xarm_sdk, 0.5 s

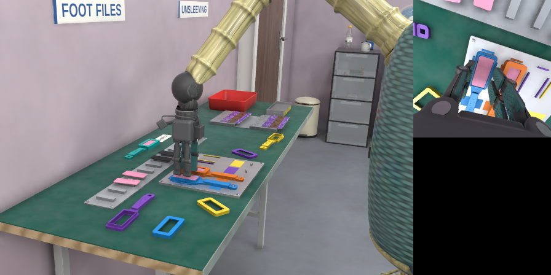R 698 -54 49, 0 0 -100, 12 -99 0, 38. Camera 108 985 503, 43 -85 -29, -89 -46 3
arm.set_servo_cartesian([697.7, -54.0, 49.3, -179.8, -0.3, 6.7])
arm.set_gripper_position(287)

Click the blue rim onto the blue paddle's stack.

arm.set_servo_cartesian([665.3, 26.0, 81.9, -179.8, -0.4, 30.4])
arm.set_gripper_position(498)
